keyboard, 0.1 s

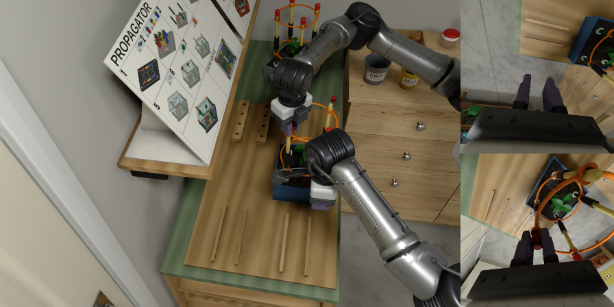R 107 768 712, 0 100 1, 83 0 56, 18. L 157 767 481, 2 100 1, 19 -1 98, 24. Base. Camera 1093, -5 77 63, 100 7 0

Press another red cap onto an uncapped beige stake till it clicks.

R> z16
